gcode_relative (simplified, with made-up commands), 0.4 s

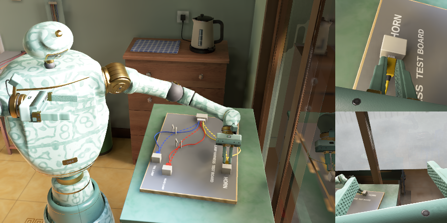R 428 5 554, 35 93 -7, 93 -35 10, 110. L 312 647 52, 63 -43 -65, -57 -82 -1, 14. Base. Camera 1304 -93 1043, -78 35 -52, 42 91 0

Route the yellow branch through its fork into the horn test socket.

T1 G91 G1 X-0.3 Y0.0 Z0.1
T2 G91 G1 X6.0 Y-3.7 Z-0.8 A0.2 B0.2 C-0.4 S0.0
M100 (base) -0.1 0.1 0.0
